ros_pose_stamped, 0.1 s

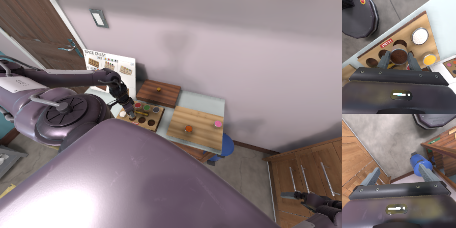R 394 -429 105, 0 0 -100, 0 100 0, 110. L 240 502 93, 0 0 -100, 23 97 0, 49. Base. Head 40 58. Camera 104 46 726, 40 33 -85, 64 -77 0
right_pose: {position: {x: 0.3939, y: -0.4287, z: 0.1047}, orientation: {x: 0.000, y: -1.000, z: 0.001, w: 0.001}}
right_gripper: {position: 0.1100}
left_pose: {position: {x: 0.2395, y: 0.5021, z: 0.0930}, orientation: {x: 0.117, y: 0.993, z: -0.001, w: 0.001}}
left_gripper: {position: 0.0487}
base: {forward: 0.0000, left: 0.0000, turn_left: 0.000}
head: {pan: 0.697, tilt: 1.021}

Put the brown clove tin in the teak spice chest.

right_pose: {position: {x: 0.3947, y: -0.4288, z: 0.1040}, orientation: {x: 0.000, y: -1.000, z: 0.001, w: 0.001}}
left_pose: {position: {x: 0.2360, y: 0.5069, z: 0.0769}, orientation: {x: 0.117, y: 0.993, z: 0.002, w: 0.000}}
left_gripper: {position: 0.0406}
base: {forward: 0.0001, left: -0.0001, turn_left: 0.000}
